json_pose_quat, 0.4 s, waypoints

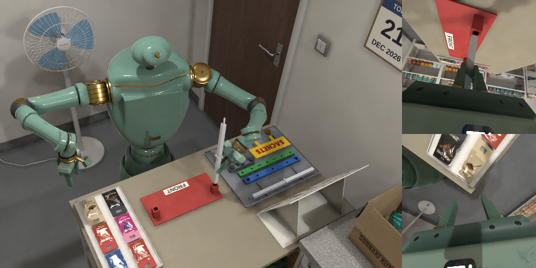R 399 -408 175, 0 1 -100, 87 -49 0, 55. L 517 181 161, 12 -70 -70, 99 17 0, 16. Base. Camera 1577 -382 1543, -65 29 -70, 34 94 7
{"right": {"position": [0.399, -0.408, 0.175], "rotation": [0.002, -0.864, -0.503, -0.003], "gripper": 0.055}, "left": {"position": [0.517, 0.181, 0.161], "rotation": [0.295, 0.595, 0.705, -0.250], "gripper": 0.016}, "base": [0.000, 0.000, 0.000]}

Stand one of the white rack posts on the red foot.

{"right": {"position": [0.399, -0.409, 0.175]}, "left": {"position": [0.518, 0.178, 0.153], "gripper": 0.000}}
